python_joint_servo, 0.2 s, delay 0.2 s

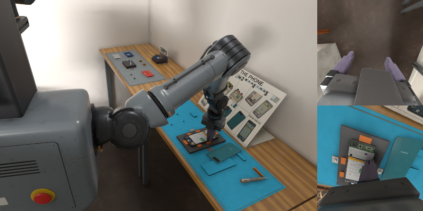R joints -28 122 -24 94 -33 24 -24, 341 -642 853, 0 0 -100, -73 -68 0, 2. L joints 21 -7 -40 87 26 -109 15, 463 -22 772, 0 0 -100, 0 -100 0, 94. Torso joints 359. Base. Camera -428 -226 1572, 82 -17 -55, -19 -98 3
right.servo_j([-0.491, 2.126, -0.418, 1.641, -0.571, 0.425, -0.425])
right.gripper.move(0.002)
left.servo_j([0.373, -0.126, -0.704, 1.511, 0.457, -1.909, 0.266])
left.gripper.move(0.094)
torso.move(0.359)
base.move(0.000, 0.000, 0.000)

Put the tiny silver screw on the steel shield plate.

right.servo_j([-0.494, 2.124, -0.417, 1.640, -0.570, 0.424, -0.425])
right.gripper.move(0.017)
left.servo_j([0.373, -0.126, -0.704, 1.512, 0.457, -1.910, 0.266])
